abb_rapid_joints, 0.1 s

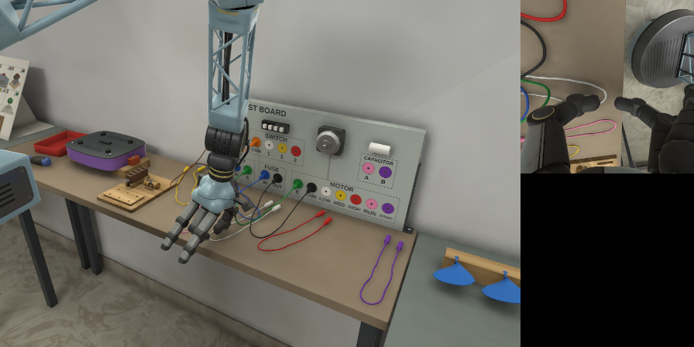R joints 50 58 25 117 -45 21 -153, 530 -215 20, -4 16 -99, -95 29 9, 22, tips 0 -24 158, 30 125 157, 0 22 160, -30 125 157. Torso joints 644. Camera -171 -590 601, 84 29 -45, 34 -94 2
MoveAbsJ [49.9,58.3,25.1,116.5,-45.2,21.5,-153.4], vmax, fine, tool0;
g_MoveTo 21.9;
Set_thumb [0.0,-23.7,158.0];
Set_index [30.3,124.5,156.7];
Set_middle [0.0,21.6,160.2];
Set_ring [-30.3,124.5,157.0];
Set_torso [644.3];

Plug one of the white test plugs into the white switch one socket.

MoveAbsJ [48.9,59.5,23.8,116.0,-46.0,20.2,-152.7], vmax, fine, tool0;
Set_index [30.3,124.7,156.5];
Set_middle [0.0,22.2,160.1];
Set_ring [-30.3,124.4,157.1];
